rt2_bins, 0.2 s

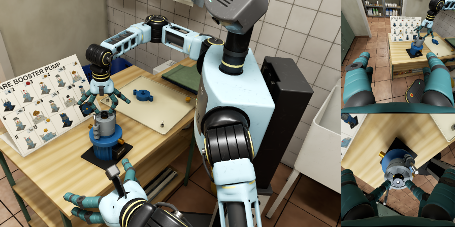R 461 -151 1008, 0 0 -100, -98 -19 0, 112, tips 18 -92 116, 19 93 115, -19 24 131, -19 -24 131. L 339 335 1182, 59 -68 -43, -73 -68 8, 112, tips 19 66 131, 19 -66 131, -19 -66 131, -19 66 131. Base. Camera 220 686 1670, -1 -78 -62, -100 -4 8

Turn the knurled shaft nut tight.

0 133 132 128 128 129 218 0 128 128 128 128 128 128 128 128 128 128 128 128 128 128 128 128 128 128 0 128 128 128 128 128 128 128 128 128 128 128 128 128 128 128
